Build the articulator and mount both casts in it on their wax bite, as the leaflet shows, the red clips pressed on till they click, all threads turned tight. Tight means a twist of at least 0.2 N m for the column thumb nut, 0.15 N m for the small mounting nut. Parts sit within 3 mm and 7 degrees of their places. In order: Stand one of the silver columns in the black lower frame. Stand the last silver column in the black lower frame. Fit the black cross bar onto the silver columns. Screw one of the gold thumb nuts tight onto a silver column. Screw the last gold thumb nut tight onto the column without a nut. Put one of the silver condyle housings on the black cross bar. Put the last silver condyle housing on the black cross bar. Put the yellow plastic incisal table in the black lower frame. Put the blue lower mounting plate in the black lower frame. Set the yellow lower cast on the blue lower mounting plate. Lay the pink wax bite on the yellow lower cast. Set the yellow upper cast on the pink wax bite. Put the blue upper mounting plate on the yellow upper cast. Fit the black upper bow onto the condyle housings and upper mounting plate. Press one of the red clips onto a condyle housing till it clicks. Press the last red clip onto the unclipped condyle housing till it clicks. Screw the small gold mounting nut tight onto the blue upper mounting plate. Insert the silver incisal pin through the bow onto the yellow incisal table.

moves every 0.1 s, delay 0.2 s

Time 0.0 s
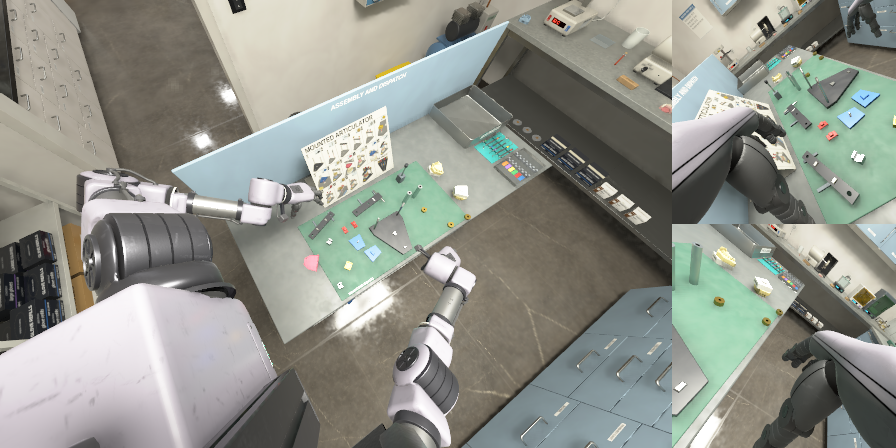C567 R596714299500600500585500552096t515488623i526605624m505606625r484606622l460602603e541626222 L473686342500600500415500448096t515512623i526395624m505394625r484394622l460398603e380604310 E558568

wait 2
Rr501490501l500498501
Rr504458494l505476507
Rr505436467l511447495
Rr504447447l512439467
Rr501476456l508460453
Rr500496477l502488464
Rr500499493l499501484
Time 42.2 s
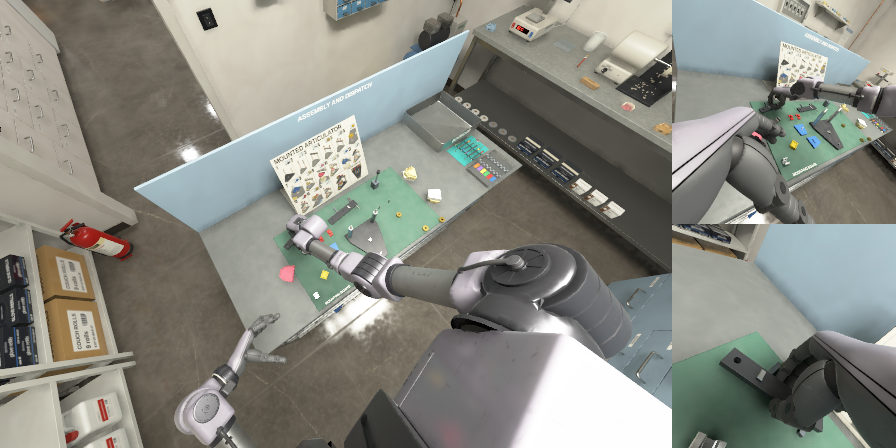C565 R457733345499600501420499560020t515529623i522565625m505565625r489540564l473538557e523642280 L457679244582555515531479407096t515512623i526395624m505394625r484394622l460398603e486651161 E452566

Rr500500497l500500498
Rr500500497l500500498
hold
Ri499483494r500501497l500501498
R500495500
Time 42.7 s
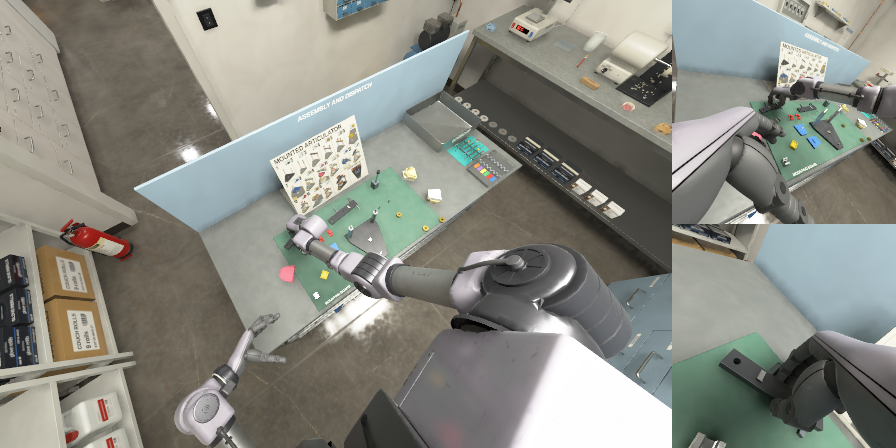C565 R457733345499600501420498560020t514530623i522564625m505565625r489540560l473538554e523642280 L457679244582555515531479407096t515512623i526395624m505394625r484394622l460398603e486651161 E452566

R501489501
R504480501500501500500r500501499l500501498
R509472501500502500500
R520466502500503500500
R531465503500504500500r500501499l500501499
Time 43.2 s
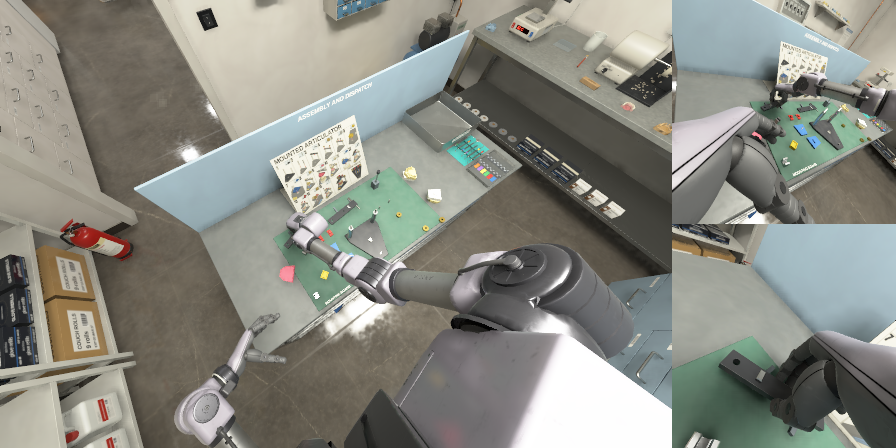C565 R458727345499600501420498560020t514530623i522564625m505565625r488541557l473539552e525644278 L457679244582555515531479407096t515512623i526395624m505394625r484394622l460398603e486651161 E452566

R541468504500506500500
R546471505500507500500
R548476505500507500500
R551478506500507500500
R553482506500508500500
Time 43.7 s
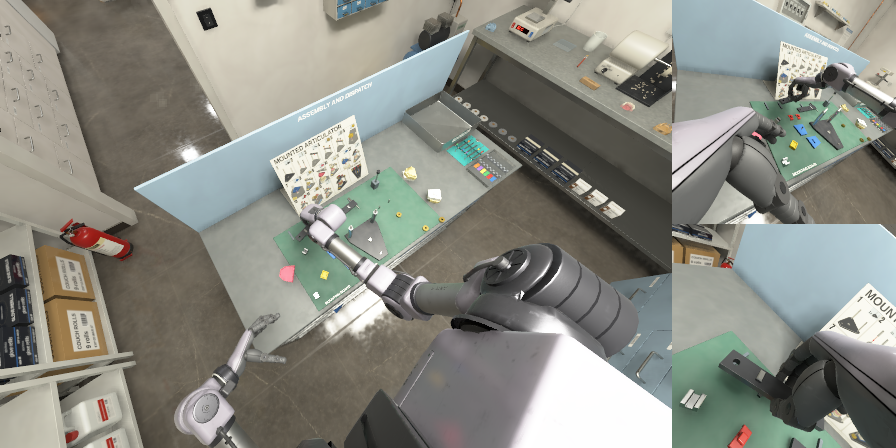C565 R476710347498600502426498568020t514530623i522564625m505565625r488543556l472540550e543651268 L457679244582555515531479407096t515512623i526395624m505394625r484394622l460398603e486651161 E452566

R552483506500508500500
R552484506500507500500
R553485506500507500500
R553487506500507500500
R550488505500506500500
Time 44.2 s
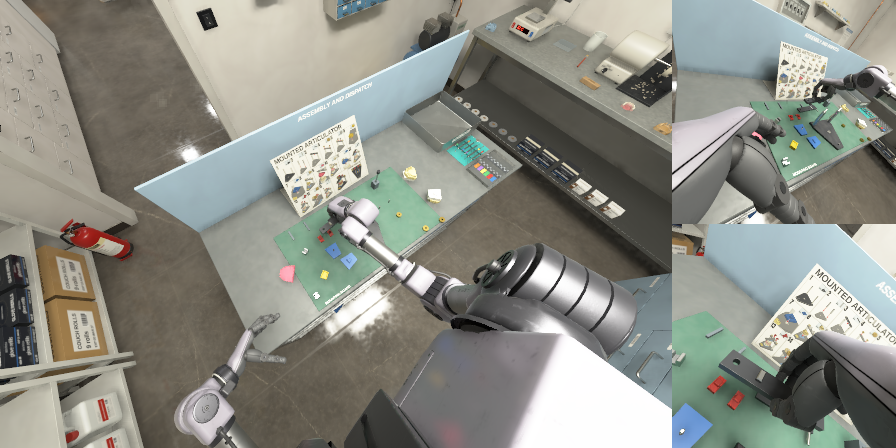C565 R503701349498600502436497577020t514530623i522564625m505565625r488543556l472540550e568652267 L457679244582555515531479407096t515512623i526395624m505394625r484394622l460398603e486651161 E452566

R545491504500504500500
R538496504500503500500
R526502503
R516507502500502500500
R506507501
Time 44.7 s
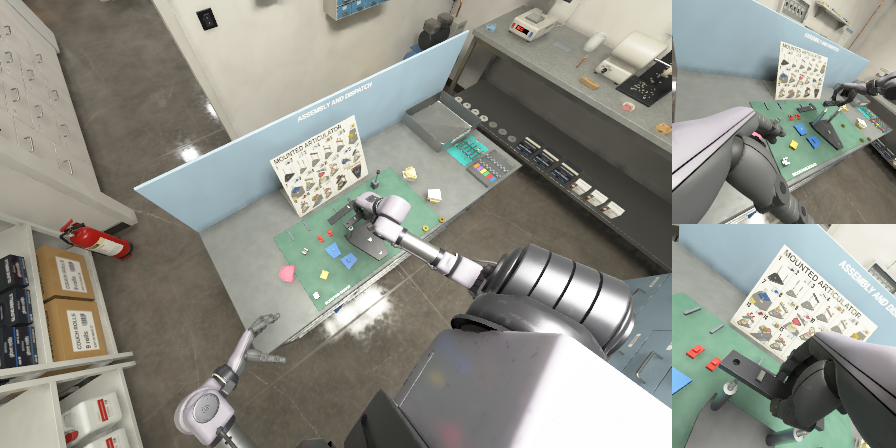C565 R527697351498600503443497582020t514530623i522564625m505565625r488543556l472540550e597642271 L457679244582555515531479407096t515512623i526395624m505394625r484394622l460398603e486651161 E452566

R502506500
hold
hold
hold
R500502500499500501500
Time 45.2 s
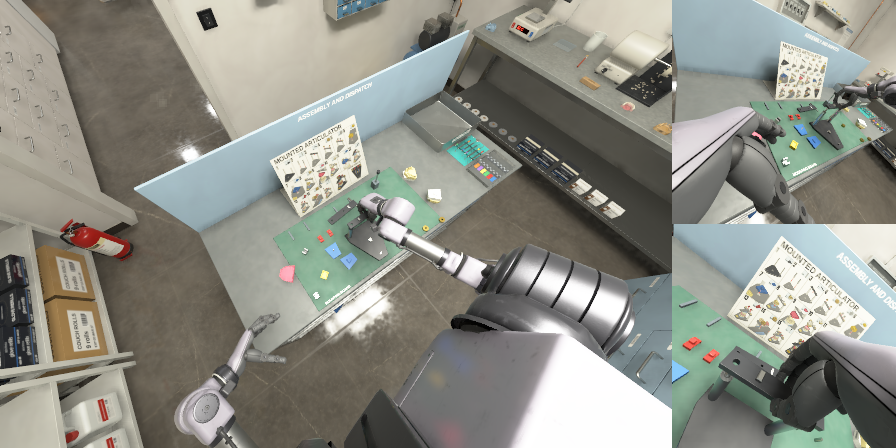C565 R529699351498600503444497583020t514530623i522564625m505565625r488543556l472540550e600641272 L457679244582555515531479407096t515512623i526395624m505394625r484394622l460398603e486651161 E452566

R500504500498500502500
R500505500499500502500
R500504500
R500504500
R500504500
hold
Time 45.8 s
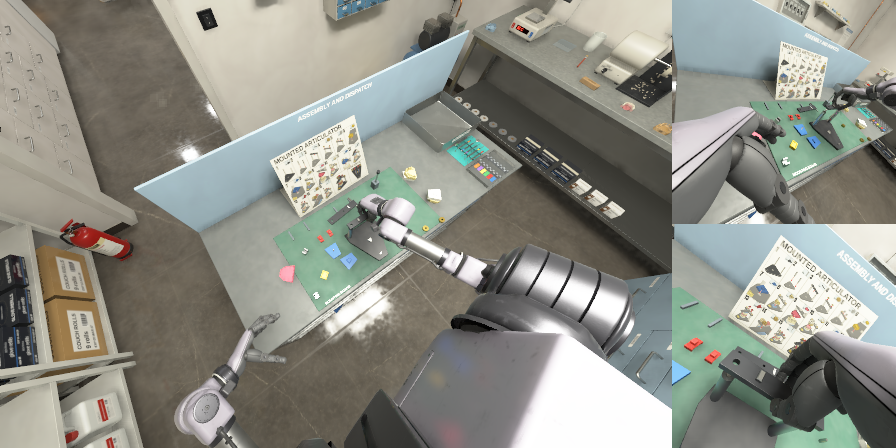C565 R529701351496600501444497583020t514530623i522564625m505565625r488543556l472540550e600641272 L457679244582555515531479407096t515512623i526395624m505394625r484394622l460398603e486651161 E452566

hold
hold
R500503500
R500507500
R500509500
